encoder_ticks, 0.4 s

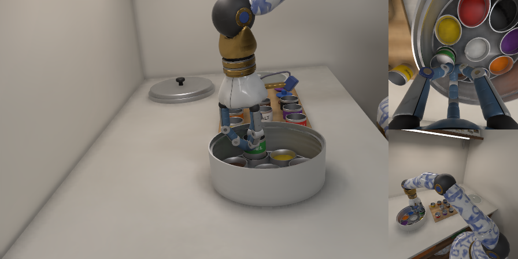R joints -30 47 1 67 -3 70 -29, 551 271 50, -5 -7 -100, 49 87 -9, 0, tips 0 -9 147, 4 4 145, -5 4 144. Torso joints 459. Base. Camera 547 1025 388, 13 -92 -37, -99 -10 -10
1712,2583,2055,2816,2017,2845,1714,0,0,-9,147,4,4,145,-5,4,144,459,0,0,2048

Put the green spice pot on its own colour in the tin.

1712,2590,2055,2826,2016,2825,1715,5,0,10,136,-2,-12,137,2,-8,137,459,0,0,2048
